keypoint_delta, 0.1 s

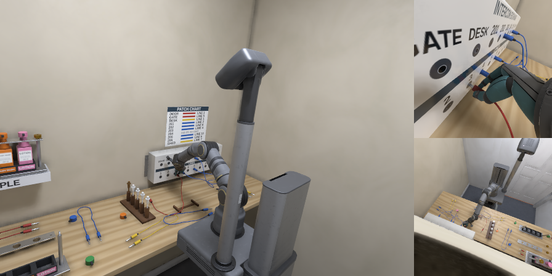R -123 672 1457, -37 88 31, 64 0 77, 3, tips 15 29 105, 14 50 105, 6 38 53. Base. Camera 777, 3 26 96, 99 -11 0

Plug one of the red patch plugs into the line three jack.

R499500500502499504496499497t500501500i500499500m500500500 B500500500
